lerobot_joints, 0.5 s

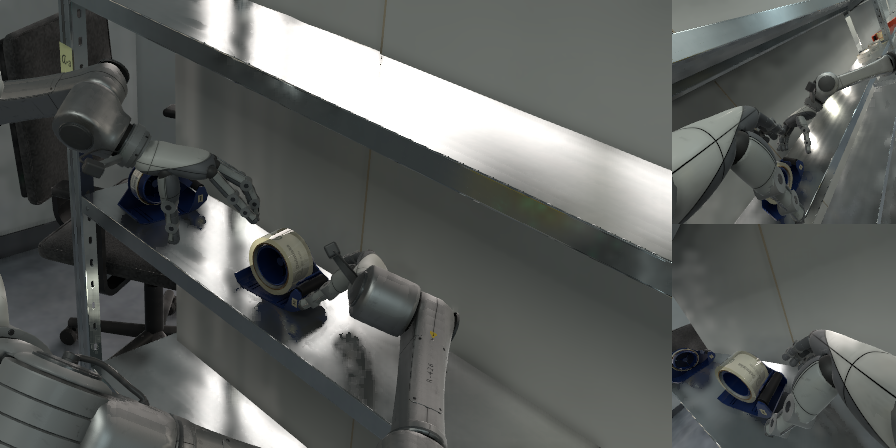R joints 51 32 -40 80 -101 39 -144, 696 56 65, -11 79 -60, 97 21 10, 92, tips 10 -2 134, 25 108 135, 6 106 135, -12 104 132. L joints 50 72 -31 125 -108 52 -151, 544 144 172, 26 -27 -93, -74 56 -37, 104, tips 9 10 133, 25 -112 135, 6 -113 135, -11 -113 131. Torso joints 624. Camera -201 -892 849, 61 64 -46, 74 -66 7
{"right_j1.pos": 51.1, "right_j2.pos": 32.4, "right_j3.pos": -39.9, "right_j4.pos": 79.8, "right_j5.pos": -101.1, "right_j6.pos": 38.7, "right_j7.pos": -144.0, "right_grip.pos": 89, "right_thumb_x.pos": 10.0, "right_thumb_y.pos": -1.5, "right_thumb_z.pos": 134.0, "right_index_x.pos": 25.0, "right_index_y.pos": 107.9, "right_index_z.pos": 135.4, "right_middle_x.pos": 6.2, "right_middle_y.pos": 105.5, "right_middle_z.pos": 135.1, "right_ring_x.pos": -11.6, "right_ring_y.pos": 104.2, "right_ring_z.pos": 131.7, "left_j1.pos": 50.2, "left_j2.pos": 72.2, "left_j3.pos": -30.8, "left_j4.pos": 124.6, "left_j5.pos": -108.3, "left_j6.pos": 52.4, "left_j7.pos": -151.5, "left_grip.pos": 100, "left_thumb_x.pos": 8.7, "left_thumb_y.pos": 10.2, "left_thumb_z.pos": 133.0, "left_index_x.pos": 25.2, "left_index_y.pos": -112.3, "left_index_z.pos": 134.9, "left_middle_x.pos": 6.3, "left_middle_y.pos": -112.8, "left_middle_z.pos": 135.3, "left_ring_x.pos": -11.1, "left_ring_y.pos": -112.9, "left_ring_z.pos": 131.0, "t1.pos": 623.5}

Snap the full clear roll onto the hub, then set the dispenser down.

{"right_j1.pos": 50.3, "right_j2.pos": 38.2, "right_j3.pos": -37.9, "right_j4.pos": 85.9, "right_j5.pos": -98.5, "right_j6.pos": 41.4, "right_j7.pos": -142.2, "right_grip.pos": 86, "right_thumb_x.pos": 10.0, "right_thumb_y.pos": -1.4, "right_thumb_z.pos": 134.0, "right_index_x.pos": 24.9, "right_index_y.pos": 103.7, "right_index_z.pos": 135.4, "right_middle_x.pos": 6.2, "right_middle_y.pos": 103.3, "right_middle_z.pos": 135.1, "right_ring_x.pos": -11.6, "right_ring_y.pos": 104.6, "right_ring_z.pos": 131.7, "left_j1.pos": 50.3, "left_j2.pos": 72.1, "left_j3.pos": -30.8, "left_j4.pos": 124.6, "left_j5.pos": -108.3, "left_j6.pos": 52.4, "left_j7.pos": -151.5, "left_grip.pos": 100, "left_thumb_x.pos": 9.1, "left_thumb_y.pos": 9.9, "left_thumb_z.pos": 133.2, "left_index_x.pos": 25.1, "left_index_y.pos": -112.3, "left_index_z.pos": 134.9, "left_middle_x.pos": 6.3, "left_middle_y.pos": -113.0, "left_middle_z.pos": 135.3, "left_ring_x.pos": -11.0, "left_ring_y.pos": -113.1, "left_ring_z.pos": 130.9, "t1.pos": 623.5}
